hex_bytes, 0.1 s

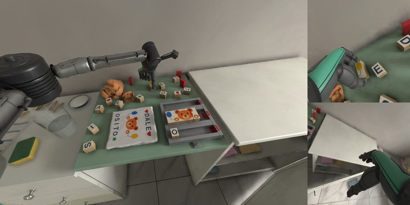R 453 65 33, 0 100 0, 24 0 97, 96, tips 15 -12 123, 21 106 124, 4 106 125, -13 107 122, -28 104 102. L -38 348 507, 0 100 0, 31 0 -95, 33, tips 15 -13 124, 15 -80 126, 6 -44 73, -10 -40 65, -21 -40 59. Base. Head 15 28. Camera 377, -5 69 72, 100 7 0

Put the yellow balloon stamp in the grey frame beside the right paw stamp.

80080080080080080000080080080080080080080080080080080080080080080083D88B7657FE7FF81DD077FC7E97FB7FD8147FB8008007ED8008037F0800800800800800800800800
